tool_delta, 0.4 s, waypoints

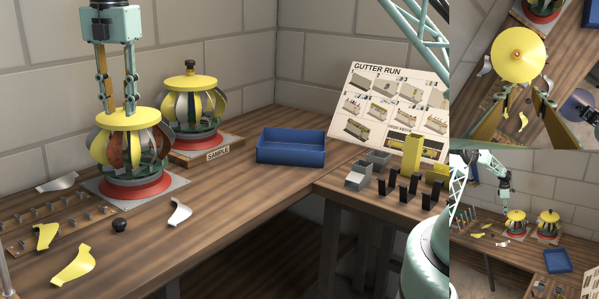R -269 316 1068, 0 100 -1, 96 0 -28, 45. Base. Camera 1371, 0 38 92, 100 1 0

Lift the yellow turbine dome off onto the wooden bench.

R587472475500501479497 B500500500
